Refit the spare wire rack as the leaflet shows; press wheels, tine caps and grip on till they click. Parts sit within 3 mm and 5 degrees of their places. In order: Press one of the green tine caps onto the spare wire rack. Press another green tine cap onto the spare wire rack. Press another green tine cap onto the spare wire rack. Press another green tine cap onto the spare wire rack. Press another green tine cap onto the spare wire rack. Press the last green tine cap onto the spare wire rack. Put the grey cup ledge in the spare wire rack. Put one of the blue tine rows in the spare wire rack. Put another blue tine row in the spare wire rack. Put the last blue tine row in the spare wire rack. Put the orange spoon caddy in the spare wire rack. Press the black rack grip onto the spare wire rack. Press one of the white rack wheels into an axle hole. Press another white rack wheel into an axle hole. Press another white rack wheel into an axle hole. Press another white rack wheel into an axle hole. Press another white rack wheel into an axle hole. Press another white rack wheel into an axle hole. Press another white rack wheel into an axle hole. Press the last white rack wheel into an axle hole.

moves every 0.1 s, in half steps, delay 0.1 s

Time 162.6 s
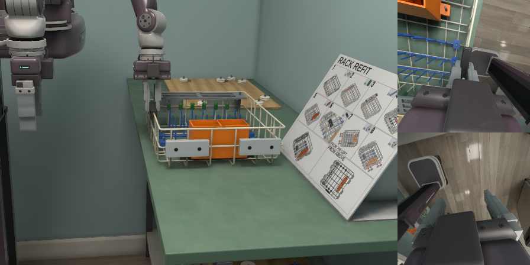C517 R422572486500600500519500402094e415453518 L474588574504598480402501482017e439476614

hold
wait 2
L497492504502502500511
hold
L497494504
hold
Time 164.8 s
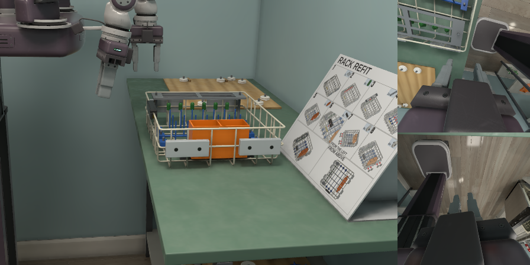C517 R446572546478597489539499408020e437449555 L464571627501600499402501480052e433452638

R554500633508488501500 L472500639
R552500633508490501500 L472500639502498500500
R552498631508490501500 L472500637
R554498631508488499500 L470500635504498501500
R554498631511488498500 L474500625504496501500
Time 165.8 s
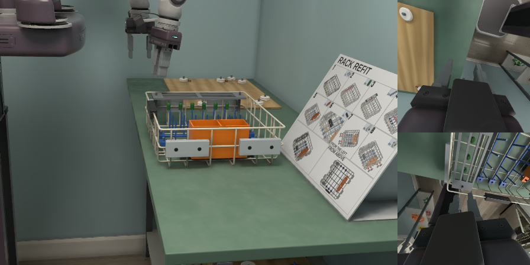C517 R475572613486599493558502418020e450457593 L453571681500600500403500477052e428449672

R558498624511488482500
R547500604511490484500
R535506577508492487500
R521518544
R507528516
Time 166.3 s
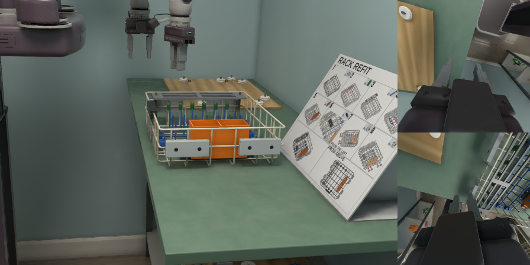C517 R487574639499600499565499424020e451465606 L453571682500600500403500477052e428449672

R502520502
hold
R500500498502500498500
hold
hold
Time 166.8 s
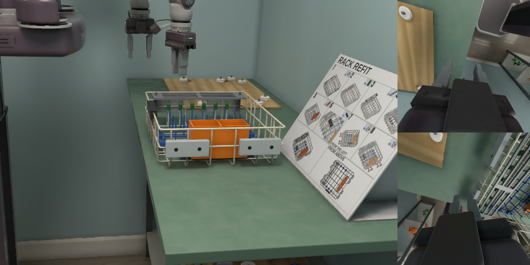C517 R488577640500600500565500424020e453469608 L453571681500600500403500477052e428449672

hold
hold
hold
L497498493
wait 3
R498498498 B502502500
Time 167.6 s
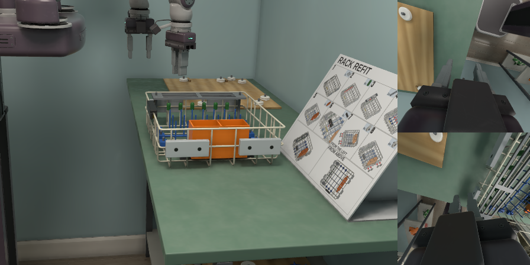C517 R488577640500600500565500424020e453469608 L453571681500600500403500477052e428449672

B509510500
B518522500
B527532500
B534540499
B538544499
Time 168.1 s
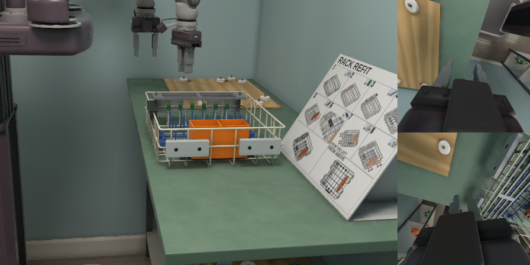C517 R494577651500600501565500424020e458469617 L459571691501600501403501477052e433449681

B538544500
B534540500
B527532500
B518521500
B508509500
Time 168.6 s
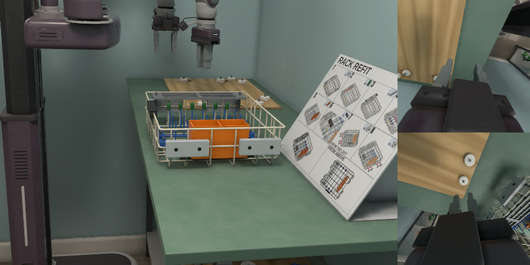C517 R508578675500600500565500424020e472469641 L473571716500600500403500477052e447449704

hold
hold
hold
hold
hold
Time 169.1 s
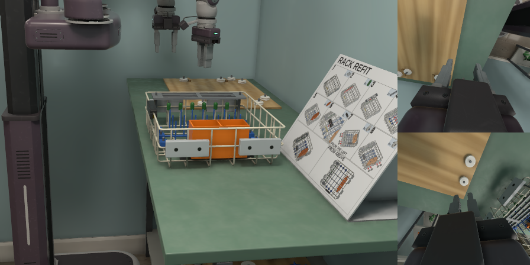C517 R508577675500600500565500424020e473469643 L473571716500600500403501477052e449449707

hold
hold
hold
hold
hold
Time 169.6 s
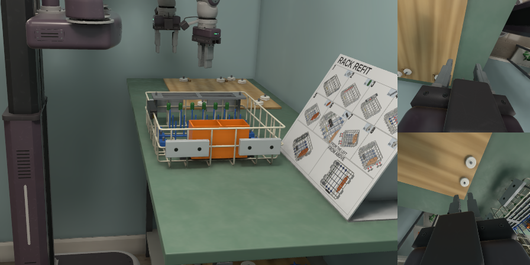C517 R509577676500600500565500424020e473469643 L473571716500600500403500477052e449449707

R499512496
R497530491
R497558491
R499580496
R499588496
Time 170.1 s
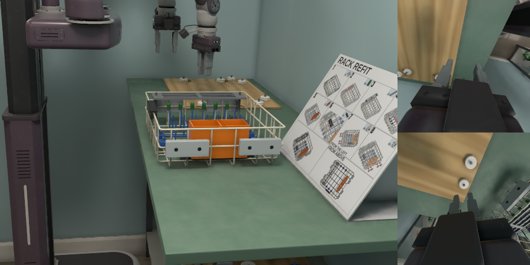C517 R508586675500600500565500424020e475473644 L473571717500600500403500477052e449449707

R498580498500500498500
R498550498
R498520500
R498504498
hold
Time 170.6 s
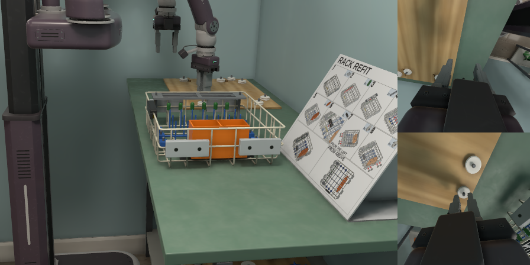C517 R508600675500600500565500424020e478486648 L474571717500600500403500477052e449449707

R498498498500500500500
hold
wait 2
R500516500
R500532502
R500534502
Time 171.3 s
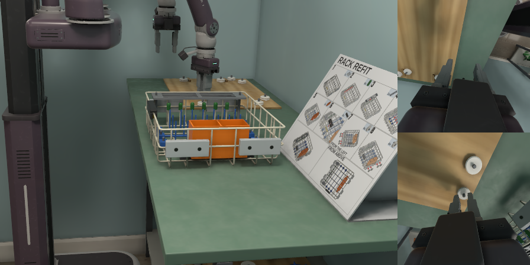C517 R509603675500600499565500424020e479487648 L473571716500600500403500477052e449449707

R500524500
R498512498
hold
hold
R498498498500500498480
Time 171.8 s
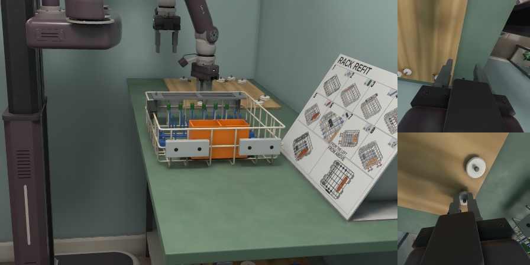C517 R509608675500600499565500424020e480492649 L473571717500600500403500477052e449449707

hold
R498498498500500500500
hold
hold
hold
L501482494
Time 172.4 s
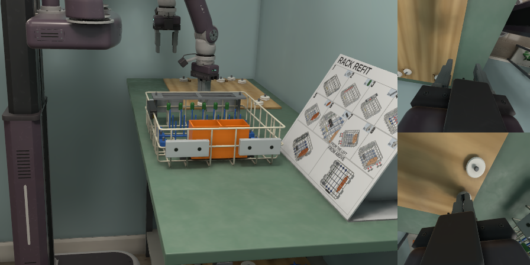C517 R509607675500600499565499424007e480492649 L473571717500600500403500477052e449449707

L504466490
L509466481
L517476472500502500500
L522488465
L525496464
